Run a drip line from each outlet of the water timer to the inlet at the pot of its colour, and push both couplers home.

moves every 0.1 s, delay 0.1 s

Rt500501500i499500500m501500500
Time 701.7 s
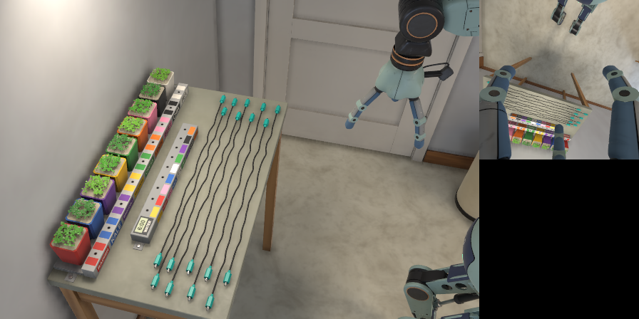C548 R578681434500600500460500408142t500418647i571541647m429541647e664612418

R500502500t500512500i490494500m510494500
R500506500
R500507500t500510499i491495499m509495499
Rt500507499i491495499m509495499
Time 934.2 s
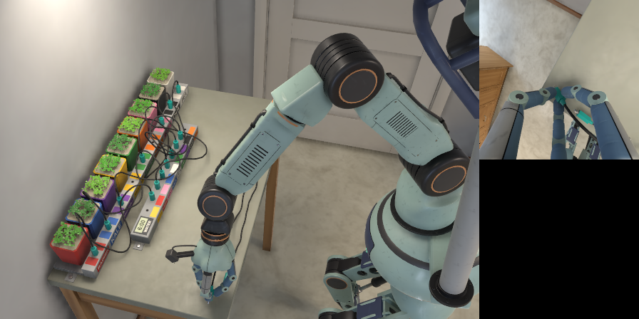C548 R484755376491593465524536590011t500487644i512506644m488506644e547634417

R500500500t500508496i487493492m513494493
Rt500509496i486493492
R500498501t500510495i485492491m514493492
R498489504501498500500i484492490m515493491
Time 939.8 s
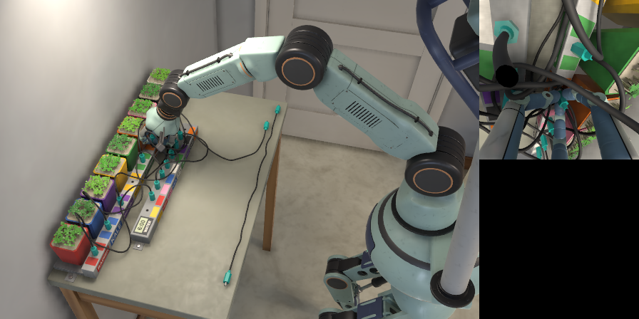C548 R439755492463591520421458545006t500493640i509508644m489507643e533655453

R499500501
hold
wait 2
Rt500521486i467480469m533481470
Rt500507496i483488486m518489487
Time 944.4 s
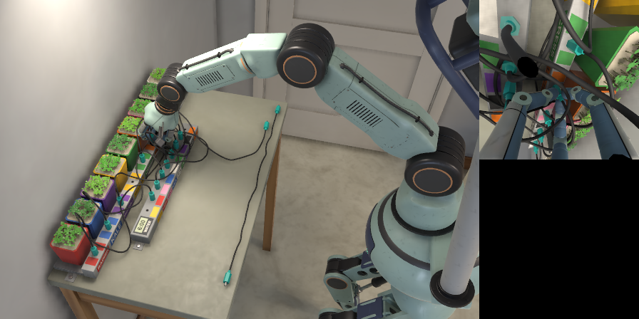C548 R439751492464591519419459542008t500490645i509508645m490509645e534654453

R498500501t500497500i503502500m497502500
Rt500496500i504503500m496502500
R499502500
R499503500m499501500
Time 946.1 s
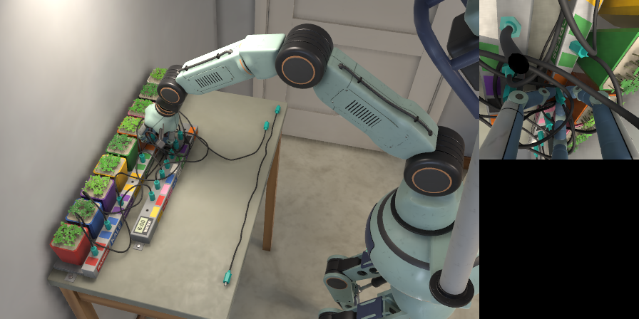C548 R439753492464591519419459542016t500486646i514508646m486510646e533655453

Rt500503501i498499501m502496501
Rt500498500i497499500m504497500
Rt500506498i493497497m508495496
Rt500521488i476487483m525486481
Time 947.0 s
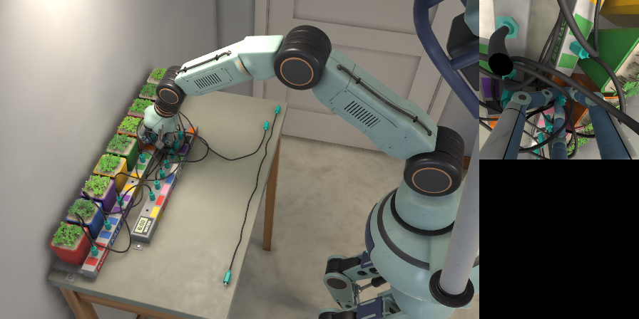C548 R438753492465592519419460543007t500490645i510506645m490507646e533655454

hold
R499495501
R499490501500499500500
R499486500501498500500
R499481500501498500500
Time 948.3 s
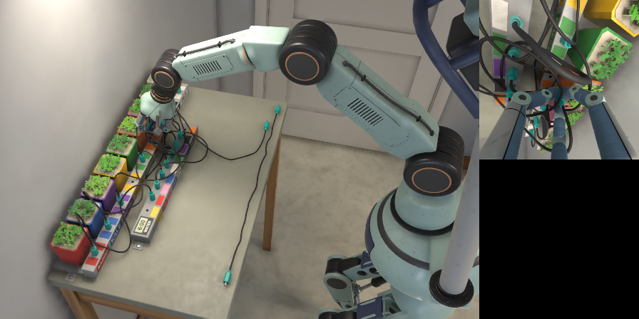C548 R438742492466592518416462539007t500489645i510505645m490506646e535652453

hold
hold
hold
R500505500500496498500
R500511501499492497500
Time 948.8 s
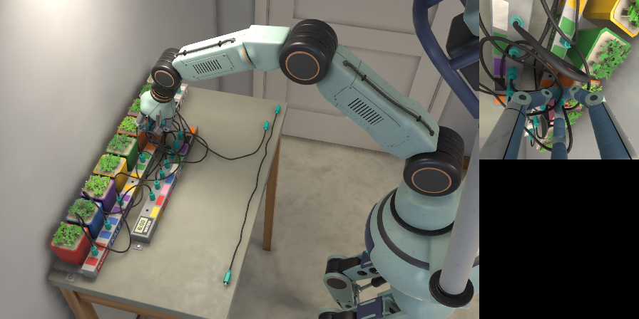C548 R438742492467593517415463536007t500489645i510505645m490506646e535652453

R500515502499489496500
R500516501499488496500
R500516500499491497500
R499513500499495498500
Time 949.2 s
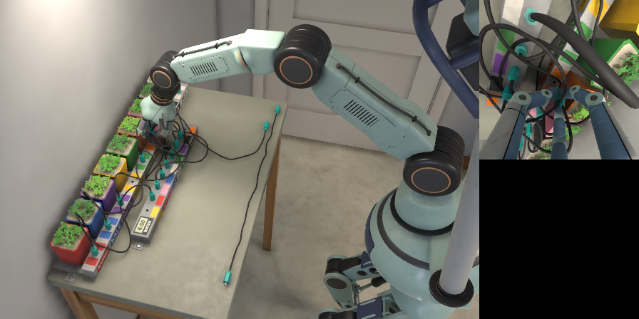C548 R438749493469595510408468523007t500489645i510505645m490506646e532657456

R500511500
R500510500
R500510500t500527481i468482471m533481470
R500512500t500530478i465480466m536479465
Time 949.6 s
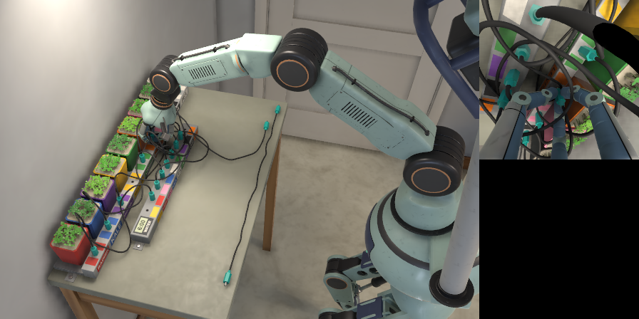C548 R438752493470595510408469522007t500489645i510505645m490507646e531659456

R500512500t500532475i463479461m538477460
hold
Ri463478461m538477459
Rt500532476
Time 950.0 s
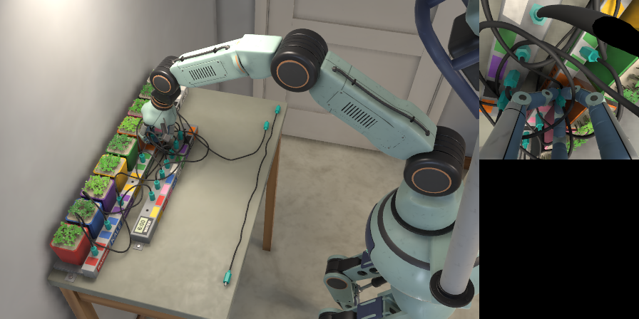C548 R438752493470595509407469522006t500490644i509506644m490507645e531659456

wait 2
R499514499
R499519499
R499522499
R500525499
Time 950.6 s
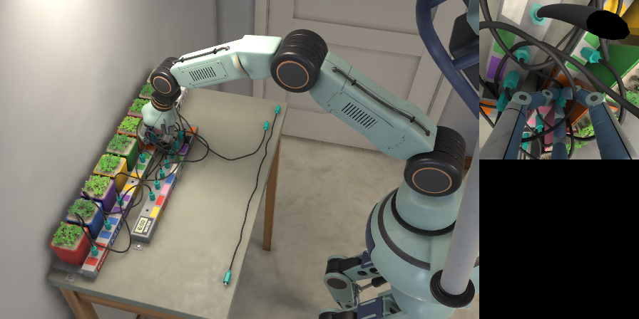C548 R438753493470595510408468522006t500491644i509506644m490507645e531660456

R499525499
hold
R499514500
R499508500
R499504500
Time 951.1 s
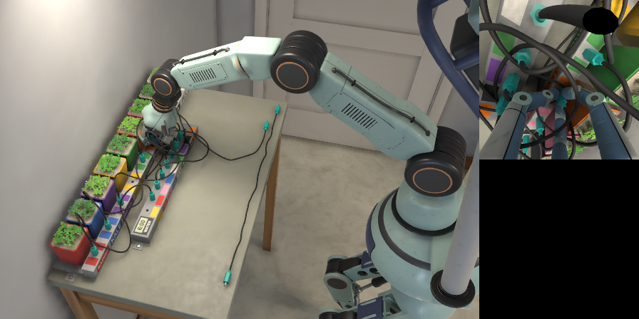C548 R439754492470595509407469521006t500491644i510507645m490508645e531660457

R500502500
R500502500
R500502500
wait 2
R500501500t500528479i465480466m535478465
R500500500t500512491i481489485m519487484
R500499500t500492500i504502499m496500499
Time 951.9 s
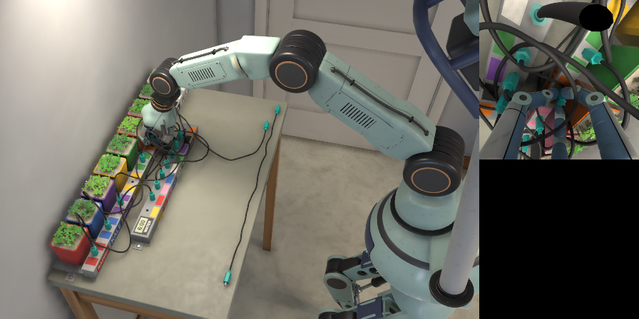C548 R438754492471595509407470522007t500490645i510506645m490507645e531660456

R500498500t500484502i512507502m487506502
R501497500t500484502i514509502m486508502
R501496499t500485502i513508502m486509502
R501491499t500490501i508505501m489508501
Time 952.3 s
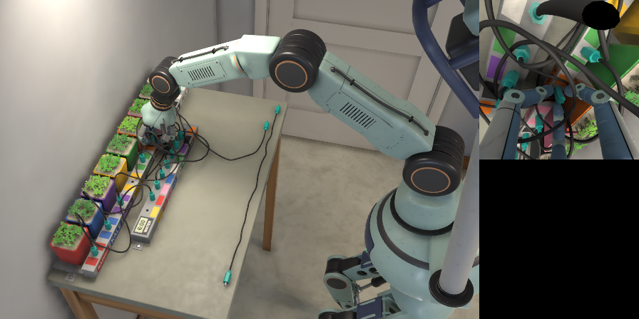C548 R438753492471595509407470522030t500476646i521512646m482510646e531659456

R502485500i503502501m492505501
R504480500i500501501m494504501
R505480499m497502501
R506479498t500504500i498499500m500500501
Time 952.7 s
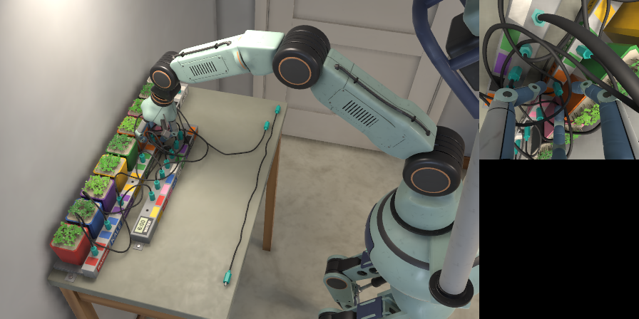C548 R440746492470595510408469522047t500468647i525515647m472516647e534655455

R507479497t500506500i497498500m504498500
R507481498m505497500
R506484498m505497500
R504490499m503498500
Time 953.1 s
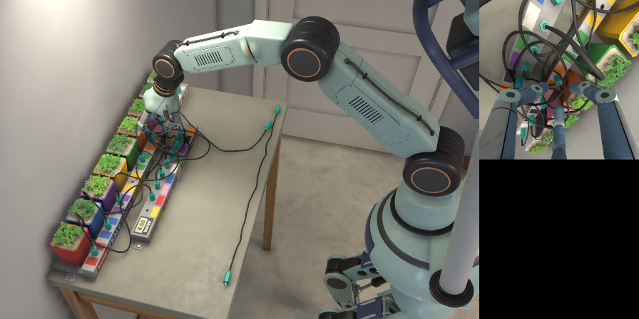C548 R442738491470595510408469522039t500474647i523513647m475514647e538649454

hold
hold
hold
hold
R502490501
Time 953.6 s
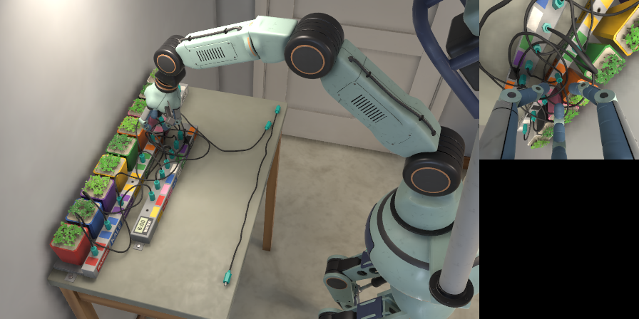C548 R443736491470595509408469522036t500474647i522513647m477513647e538648454

R507480502500498499500
R521472506499492497500
R535471510499485493500
R544476513499480490500
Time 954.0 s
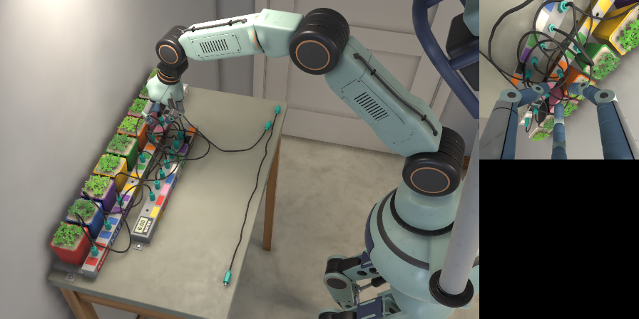C548 R449727493472596507405472515036t500474647i522513647m477513647e544642454

R548484514499477489500
R548492514500476489500
R547496514501476489500
R545499513502476488500
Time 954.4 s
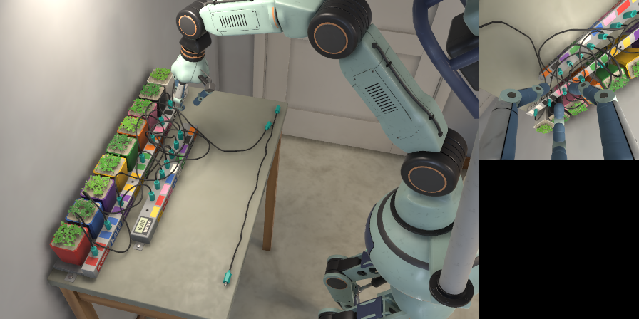C548 R470721498486599500403486482036t500474647i522513647m477513647e552636456

R544503512503476488500
R544506512504476489500
R544509512505476490500
R543512512506476490500
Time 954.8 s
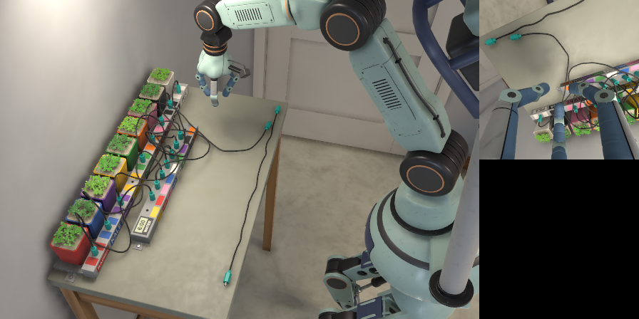C548 R489723504501600502415502448036t500474647i522513647m477513647e558631456

R542517511507477490500
R541524510508477491500
R538530509508477492500
R532538507508478493500
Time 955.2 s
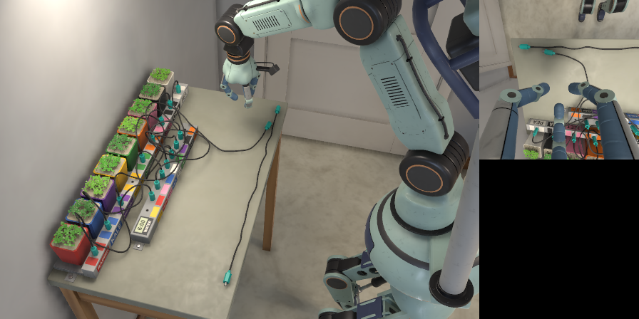C548 R508731509511598515439519423036t500474647i522513647m477513647e562628454

R525543506507480495500
R515539503505485497500
R507530501504492498500
R503522500502496499500
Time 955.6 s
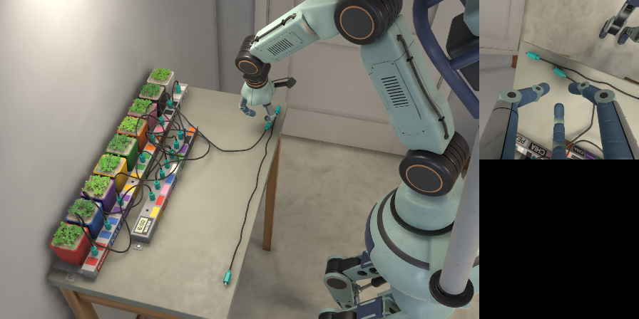C548 R517746512512596526460529413036t500474647i522513647m477513647e561629455

R501514500
R500507500
R500502500
hold
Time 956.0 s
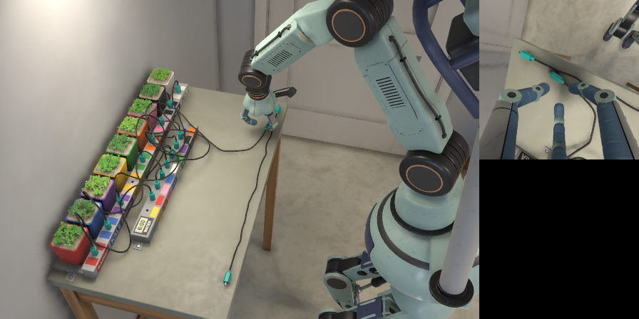C548 R517753512512595528464531412036t500474647i522513647m477513647e558631456

hold
hold
R501500500498505501500t500506500i495497500m506497500
R502499501496510502500
R503499501493514502500t500506499i495497499m506497499
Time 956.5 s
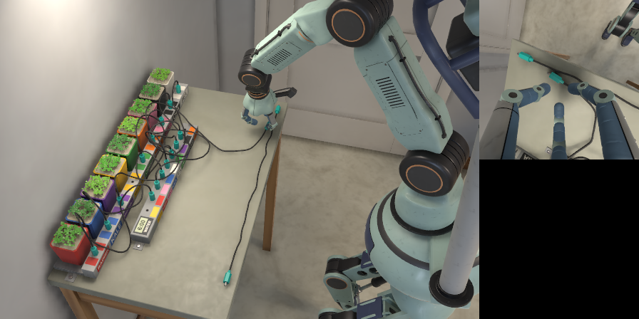C548 R518753511512596526459529413031t500477647i520512647m480512647e558632457

R503499501492516502500t500502500
R504500501492517503500t500501500i498499499m502498499
R504500500492517503500
R505501500491517503500t500501500i499500500m500499500
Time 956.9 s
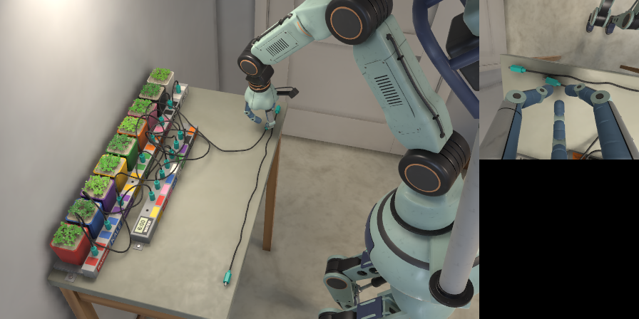C548 R519753511513598512439517423022t500481647i516510646m484509646e558633460

R504502501491517503500m500501500
R503505501493514502500m500501500
R503508501495510501500
R502511500497505501500
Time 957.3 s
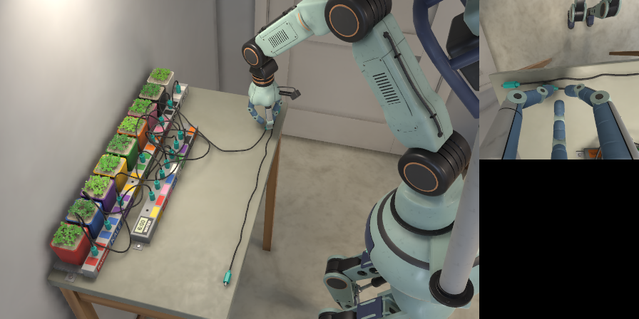C548 R521755511510599497421506439021t500481647i516510646m484509646e559635465

R501513499
R501514499
R500512500
R496507502
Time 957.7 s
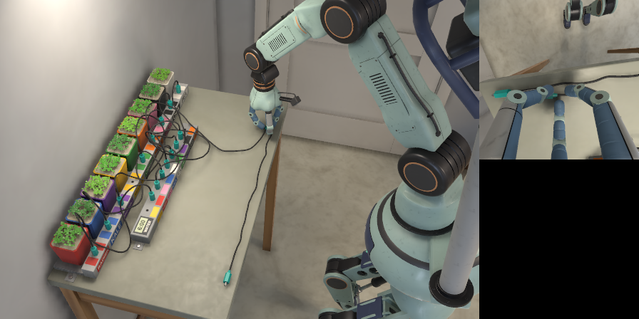C548 R521761511510599496421505439021t500481647i516510646m484510646e557638468

R493503503
R492501503
R492499504
R494495503
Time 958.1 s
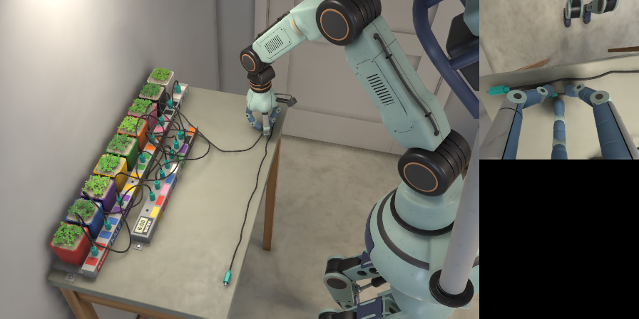C548 R518761512510599496421505439021t500481647i516510646m484510646e556639468

R496491501501500500500
R497489500503496499500
R497489500505490498500
R497491499506486498500
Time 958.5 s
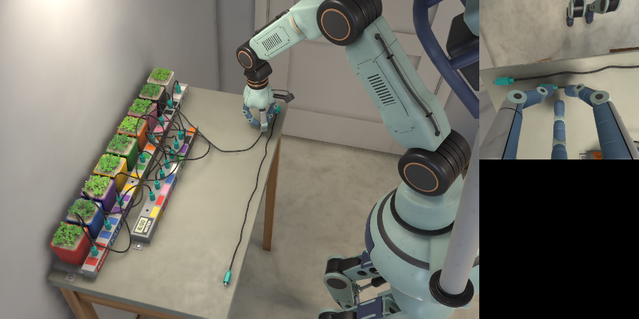C548 R516757513511599500425509434021t500481647i516510646m484510646e556638466

R497493499508484498500
R497495499509483497500
R498496498508483497500
R498497498508483497500
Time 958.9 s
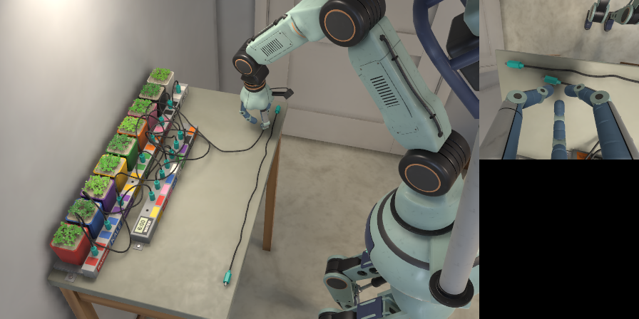C548 R515755513513598515444520420021t500481647i516510646m484510646e556635461

R498497499508484497500
R498498499507487498500
R498498499505491498500
R499499499503495499500
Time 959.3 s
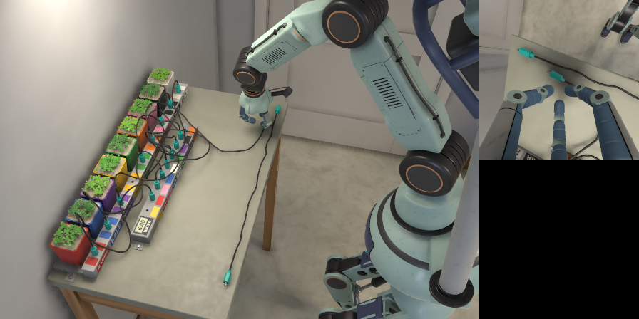C548 R515753513513595527461530413021t500481647i516510646m484510646e556633457

R500499500501498500500
hold
hold
hold
R506506504499499500500
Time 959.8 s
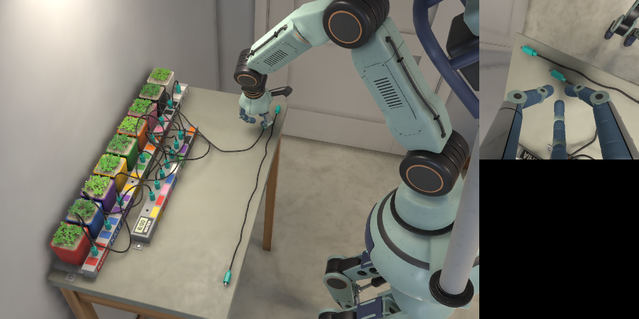C548 R515753513512595529463531412021t500481647i516510646m484510646e557633457

R511512507499497500500
R512515508498497501500
R509515506498497501500
R505513503
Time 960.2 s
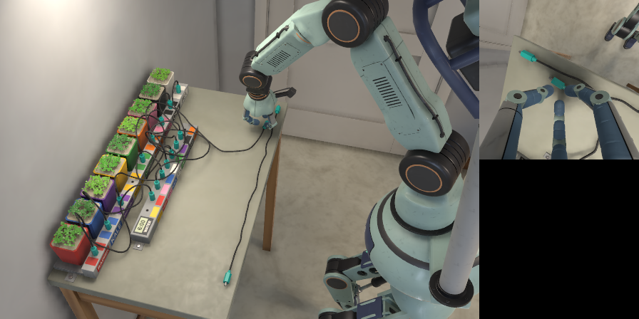C548 R518758515510596527466529411021t500481647i516510646m484510646e556634460

R502510501
R501506502
R501504503
R501503504499500500500
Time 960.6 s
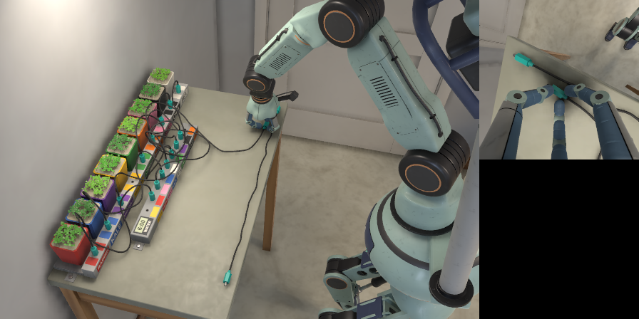C548 R519762516510596527467528410021t500482646i516510646m484510646e556635462

R501502505498500501500
R501502504498500501500
R501502502
R500502500499500500500t500499501
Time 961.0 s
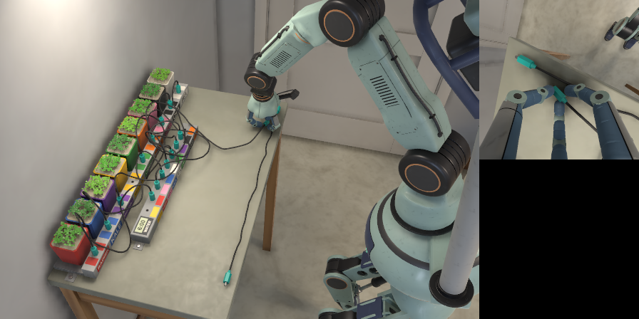C548 R520762518509596525467527410021t500482646i516510646m484510646e556636463

R500502500
hold
hold
Rt500498501
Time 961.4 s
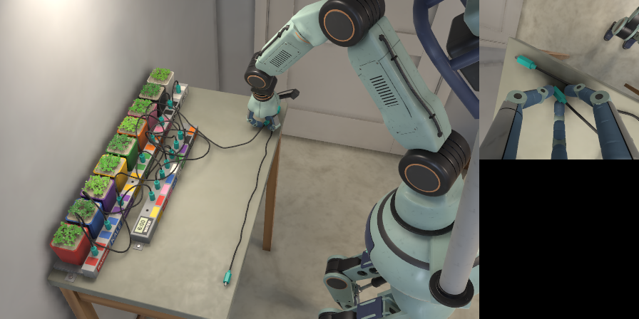C548 R520762518509597525467526409021t500482646i516510646m484510646e556636463

hold
R500502500501500500500t500499500i497497500m504497500
R501502501504500498500
R501502501506500497500i496498500
